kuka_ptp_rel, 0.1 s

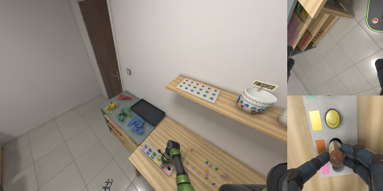R joints 3 -5 83 25 -106 43, 367 -194 859, 3 -3 -100, 70 -71 4, 16, tips 0 -16 145, 12 17 146, -12 17 146. L joints -6 -56 137 0 -92 1, 166 212 1011, 48 -5 -88, -87 8 -48, 126, tips 0 75 145, 12 -74 147, -12 -74 147. Torso joints 829. Base. Camera 115 -3 1845, 76 -3 -65, -4 -100 0

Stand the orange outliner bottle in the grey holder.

R: PTP_REL {A1 -0.07, A2 0.35, A3 -1.34, A4 -0.29, A5 0.76, A6 -0.66}
R: GRIP(0.9)
L: PTP_REL {A1 0.05, A2 -0.01, A3 0.00, A4 -0.01, A5 0.01, A6 -0.05}
